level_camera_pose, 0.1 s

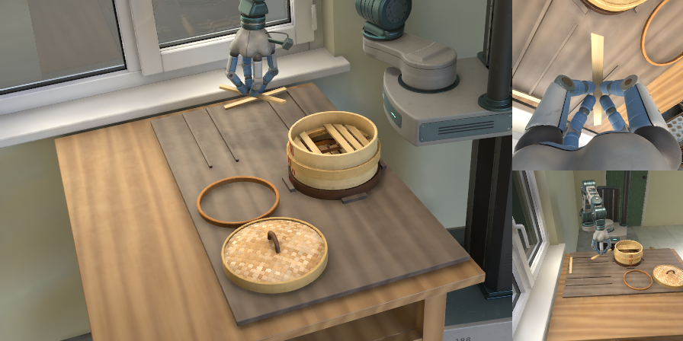R -82 863 1725, -10 99 -7, -96 -12 -26, 18, tips 0 -18 156, 18 0 156, 0 18 155, -18 0 156. Base. Camera 1045, -4 54 84, 100 8 0
R479716681490599493404488474018t500500500i500500500m500500500r500500500 B500500500

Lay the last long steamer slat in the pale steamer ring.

R492716669487599492401487496003t500503499i495500498m500495498r505500498
